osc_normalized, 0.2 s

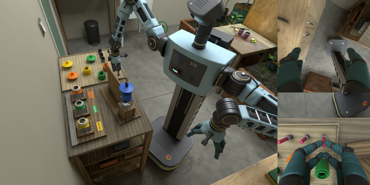R 177 -504 888, 0 0 -100, 41 91 0, 3, tips 18 -9 130, 19 10 130, -19 5 131, -19 -7 131. L 341 277 1069, 0 0 -100, 0 -100 0, 112, tips 19 66 131, 19 -66 131, -19 -66 131, -19 66 131. Base. Camera 784 278 1708, -51 -45 -74, -70 71 5

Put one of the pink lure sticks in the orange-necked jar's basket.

[0.169, -0.055, 0.117, 0.000, 0.000, 0.000, 1.00, 0.000, 0.000, 0.000, 0.000, 0.000, 0.000, 0.000, 0.000, 0.000, 0.000, 0.000, 0.000, 0.000, 0.000, 0.000, 0.000, 0.000, 0.000, -1.00, 0.000, 0.000, 0.000, 0.000, 0.000, 0.000, 0.000, 0.000, 0.000, 0.000, 0.000, 0.000, 0.000, 0.000, 0.000]
